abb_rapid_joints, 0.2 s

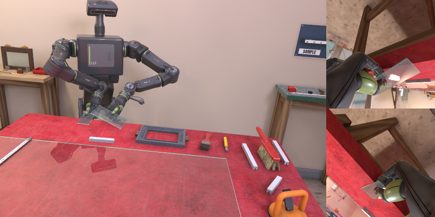R joints 83 10 -125 118 34 -106 -50, 432 -113 11, 96 -29 -2, -8 -20 -98, 0, tips 16 40 124, 21 54 126, 3 51 126, -12 49 121, -28 49 109. L joints 63 42 -96 117 8 -36 -86, 492 16 30, 87 -49 4, 18 39 90, 0, tips 15 -38 124, 21 -49 124, 8 -50 123, -12 -51 120, -25 -52 110. Torso joints 349. Base. Camera 1867 -165 593, -89 30 -35, 30 95 7
T_ROB_R: MoveAbsJ [83.3,10.3,-125.0,117.7,34.4,-105.8,-50.3], vmax, fine, tool0;
T_ROB_R: g_MoveTo 0.0;
T_ROB_R: Set_thumb [16.4,39.7,124.1];
T_ROB_R: Set_index [21.1,53.9,125.7];
T_ROB_R: Set_middle [3.3,51.2,125.9];
T_ROB_R: Set_ring [-12.2,49.1,121.2];
T_ROB_R: Set_little [-27.6,49.2,108.5];
T_ROB_L: MoveAbsJ [62.8,41.9,-95.8,116.9,8.0,-35.7,-85.5], vmax, fine, tool0;
T_ROB_L: g_MoveTo 0.0;
T_ROB_L: Set_thumb [15.3,-38.4,123.6];
T_ROB_L: Set_index [21.1,-49.0,123.7];
T_ROB_L: Set_middle [8.3,-50.5,123.5];
T_ROB_L: Set_ring [-11.8,-51.5,120.3];
T_ROB_L: Set_little [-25.2,-51.5,109.5];
Set_torso [349.3];
Set_base [0.0,0.0,0.0];

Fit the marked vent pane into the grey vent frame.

T_ROB_R: MoveAbsJ [82.5,10.0,-125.6,116.6,33.8,-105.2,-50.2], vmax, fine, tool0;
T_ROB_R: Set_thumb [12.7,51.1,120.0];
T_ROB_R: Set_index [20.4,45.1,122.4];
T_ROB_R: Set_middle [4.1,44.7,122.4];
T_ROB_R: Set_ring [-12.1,48.2,120.7];
T_ROB_R: Set_little [-27.7,49.2,108.5];
T_ROB_L: MoveAbsJ [62.7,42.0,-95.7,116.7,8.2,-35.3,-85.3], vmax, fine, tool0;
T_ROB_L: Set_thumb [27.3,-90.5,82.5];
T_ROB_L: Set_index [19.0,-25.3,108.9];
T_ROB_L: Set_middle [4.6,-38.5,116.5];
T_ROB_L: Set_ring [-11.0,-43.5,116.4];
T_ROB_L: Set_little [-25.9,-48.6,108.6];
Set_base [0.1,0.1,0.0];
